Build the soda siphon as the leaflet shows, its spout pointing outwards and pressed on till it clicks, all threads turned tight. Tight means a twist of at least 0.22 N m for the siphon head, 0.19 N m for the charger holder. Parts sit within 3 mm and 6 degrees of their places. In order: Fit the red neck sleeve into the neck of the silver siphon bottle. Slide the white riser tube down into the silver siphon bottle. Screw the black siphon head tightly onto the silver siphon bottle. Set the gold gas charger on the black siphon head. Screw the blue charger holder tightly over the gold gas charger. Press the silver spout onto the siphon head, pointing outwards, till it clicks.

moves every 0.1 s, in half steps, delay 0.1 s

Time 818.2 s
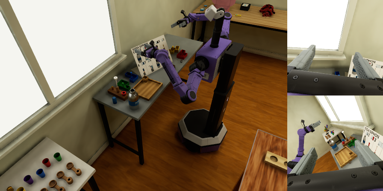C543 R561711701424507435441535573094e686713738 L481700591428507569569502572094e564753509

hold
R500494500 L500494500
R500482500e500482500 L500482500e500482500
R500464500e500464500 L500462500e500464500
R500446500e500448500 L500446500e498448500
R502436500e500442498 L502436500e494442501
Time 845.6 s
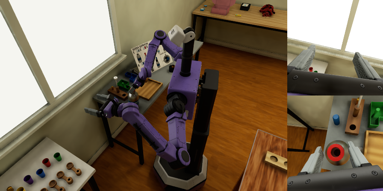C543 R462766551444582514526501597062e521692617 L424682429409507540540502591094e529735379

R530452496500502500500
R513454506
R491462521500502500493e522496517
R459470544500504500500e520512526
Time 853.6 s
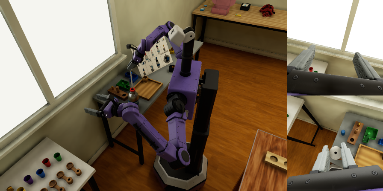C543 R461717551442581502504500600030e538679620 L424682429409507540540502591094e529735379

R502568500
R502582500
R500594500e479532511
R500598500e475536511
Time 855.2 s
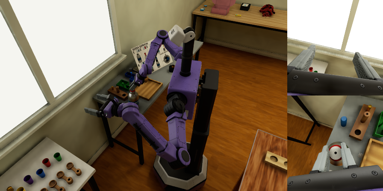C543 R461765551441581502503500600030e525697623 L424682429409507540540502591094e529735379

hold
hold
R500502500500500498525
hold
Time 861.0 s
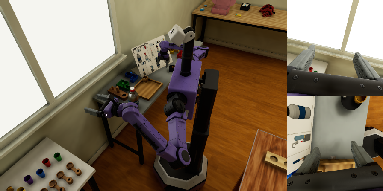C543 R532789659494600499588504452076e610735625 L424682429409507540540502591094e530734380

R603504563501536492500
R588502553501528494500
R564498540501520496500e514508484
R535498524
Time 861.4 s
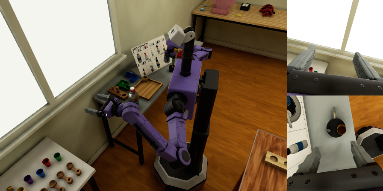C543 R549790670498600500576501435076e616736620 L424682429409507540540502591094e530734379

hold
hold
hold
R504516501
R507532505
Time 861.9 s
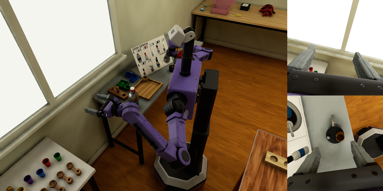C543 R552790672499600500574501433076e617737619 L424682429409507540540502591094e529734379

R513554510
R514564512
R514564512
R509558509
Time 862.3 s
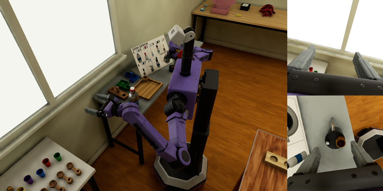C543 R554799674499600500574500433076e617739618 L424682429409507540540502591094e529734380

R505550505e496516499
R502546502e494518499
R502542500
R502538500
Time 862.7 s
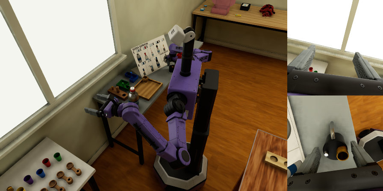C543 R555807674499600500575500433076e617741618 L424682429409507540540502591094e529735379

R500526500
hold
hold
R500500500500500500460
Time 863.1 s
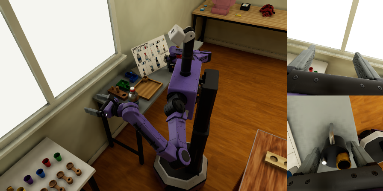C543 R555812674499600500575501433076e616742618 L424682429409507540540502591094e530734379

R500498500500500500460
R500500500500500500460
R500500500500500500490
R500500500500500500490
R500500500500500500490
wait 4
R500480500
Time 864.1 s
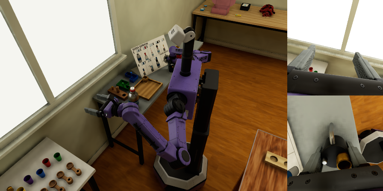C543 R555812674499600500575501433058e616742618 L424682429409507540540502591094e530734379

R500460500 L498502502
R500434500e508486499 L492510517498502498500
R500420498e508484499 L485520536498506498500
R497416494500496498500e506482501 L474536566496508497500
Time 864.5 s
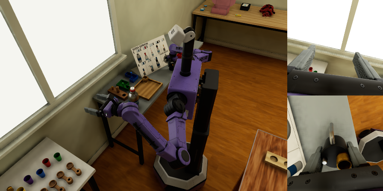C543 R555803674499600500574501433058e617740618 L423683432409508541541502591094e528734379

R490418489498490500500e503480504 L470546591493512495500
R472430469496480501500e501482506 L470556607491514493500
R450440446494474503500 L475560616491516491500
R431454422494468503500 L483564619491518491500
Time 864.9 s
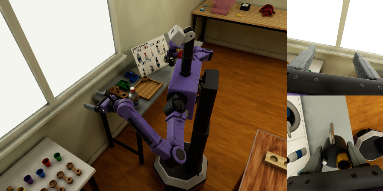C543 R552791671499600499579501439058e618738618 L418690446412512547547504588094e524730379

R421462406495464505500 L490566620491522491500
R414472396497464504500 L500568619491524493500
R411478393497464504500 L508572618491526491500
R411482393497464504500e468492530 L517574615491528491500
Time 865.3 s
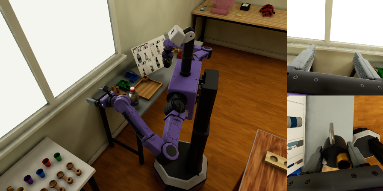C543 R539785655497600497590501456058e616735621 L416702467420519556559507581094e515725380

R411484391497462504500 L525578614491528491500
R411482391497462506500 L533582609493530491500
R413480390497460506500 L538586602493532493500
R415478390499460506500 L545592595495532491500
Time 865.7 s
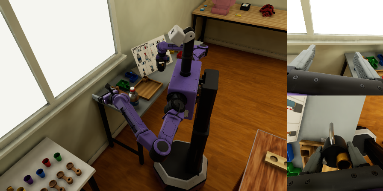C543 R523782637496600495597503478058e610733627 L421716487432527568572507569094e507721383

R415474390499458504500 L552596588495534493500
R417470390501456504500 L557600581495534493500
R419466392501454504500 L560600575495532493500
R426462395501452504500 L562602569495530493500
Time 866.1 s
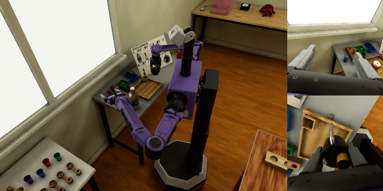C543 R509778618495600494600505503058e596728635 L429732502448532579584506553094e500719385

R430458398501452504500 L565604564497530494500
R437454401503452504500 L568606558497528496500
R443450407503452504500 L572606555499526496500
R450446410503452504500 L573606551499524494500
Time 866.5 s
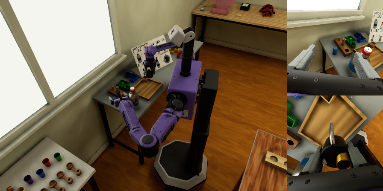C543 R497770601495600494595507531058e578720641 L440751513463535586592504538094e494719389

R454442411502452502500 L573606551499524494500
R458440411504452501500 L574604553499522496500
R459440407506454499500 L574602555500520498500
R459442401506454499500 L572596553500516498500
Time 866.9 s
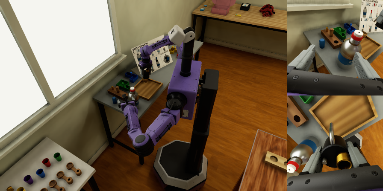C543 R489761585496600495582506557058e560710640 L453769523476536590597501525094e487725394

R458446393506456499500 L567588552500512498500
R454458383504460499500e383448441 L556568543502510498500
R452470379504464497500e382458431 L541550535
R450484380502472498500e387468422 L523528519
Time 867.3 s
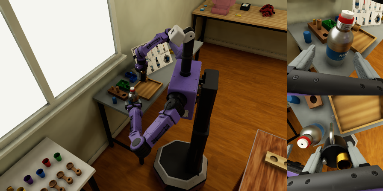C543 R482752567498600498565502576058e540698633 L464783531484536592598500517094e483739400

R451496385502478498500e399478421
R457504407502486500500e420488432 L502502502
R469506432500490502500
R481504462
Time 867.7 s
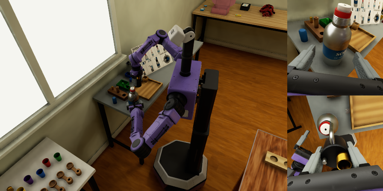C543 R474751548501600500554500584058e522694619 L466786533484536592599500517094e483744402

hold
hold
hold
hold
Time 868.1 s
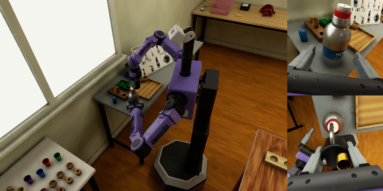C543 R472752545499600500553501585058e518694615 L466786533484536592599500517094e483744402

L498506516
L497514535
L493522555
L491526566e473544558
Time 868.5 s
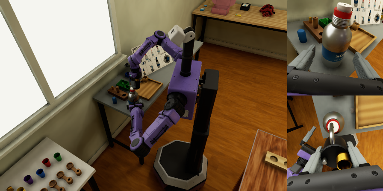C543 R472752545499600500553501585058e518694616 L465787537484536592599500517094e481745404

L491526566e476542560
L492522562e481538557
L493518551e484530550
L494516543e487522542
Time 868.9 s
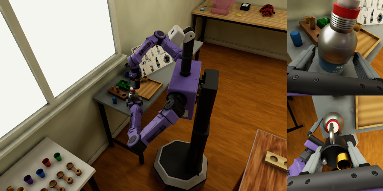C543 R472752545499600500553501585058e518694616 L463791548485536592599500517094e477752414

L495512527e493514527
Le498508512
hold
L502500500500500500487
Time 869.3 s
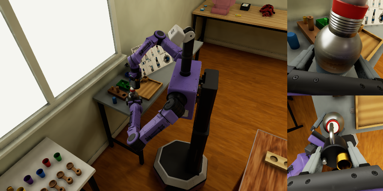C543 R472752545499600499553501585058e518694616 L463793553484536592599500517094e475755420

hold
hold
hold
L500498500500500500492
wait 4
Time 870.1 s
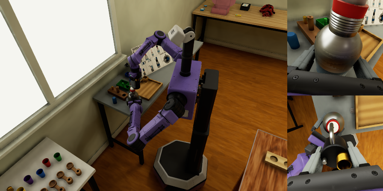C543 R472752545499600500553501585058e518694616 L463793553484536592599500517088e475756420

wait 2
R487504508500498500500
R474508516
R461514525500496500500
R456516530500496500500
R463522525500496500500
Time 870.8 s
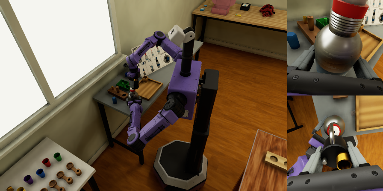C543 R468753547500600499552501586058e517695616 L463793553484536592599500517088e475755420

R476530515
R491534505
R496532503e492524503
R500520500
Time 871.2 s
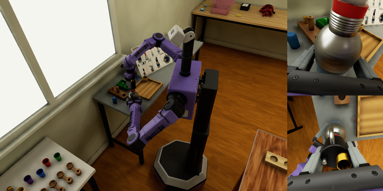C543 R463758551500600499550500586058e516699616 L463793553484536592599500517088e475755420

hold
hold
hold
R502498500
hold
